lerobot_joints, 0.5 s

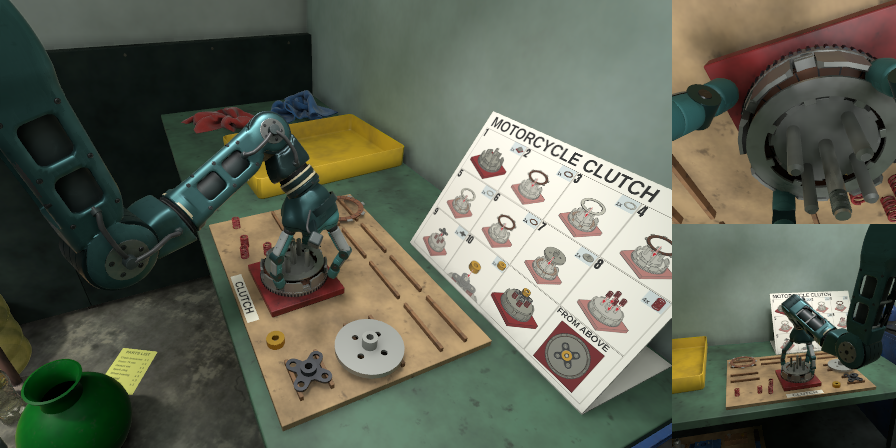R joints 12 3 109 -37 -94 -119, 392 -132 67, 0 0 -100, -15 99 0, 102, tips 0 -41 153, 56 32 155, -63 36 154. Torso joints 798. Base. Camera -96 -453 546, 73 40 -56, 49 -87 1
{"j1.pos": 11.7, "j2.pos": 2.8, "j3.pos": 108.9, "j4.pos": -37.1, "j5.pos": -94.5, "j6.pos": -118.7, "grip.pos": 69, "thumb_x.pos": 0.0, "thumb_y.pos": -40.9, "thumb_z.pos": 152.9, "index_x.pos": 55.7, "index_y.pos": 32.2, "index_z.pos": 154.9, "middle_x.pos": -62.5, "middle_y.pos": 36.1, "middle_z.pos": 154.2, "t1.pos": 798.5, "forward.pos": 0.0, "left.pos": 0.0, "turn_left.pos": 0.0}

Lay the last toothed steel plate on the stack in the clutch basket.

{"j1.pos": 11.1, "j2.pos": 2.6, "j3.pos": 109.1, "j4.pos": -38.0, "j5.pos": -95.3, "j6.pos": -117.9, "grip.pos": 58, "thumb_x.pos": 0.0, "thumb_y.pos": -40.8, "thumb_z.pos": 152.9, "index_x.pos": 48.6, "index_y.pos": 28.1, "index_z.pos": 155.9, "middle_x.pos": -50.5, "middle_y.pos": 29.1, "middle_z.pos": 156.1, "t1.pos": 798.3, "forward.pos": 0.0, "left.pos": 0.0, "turn_left.pos": 0.0}
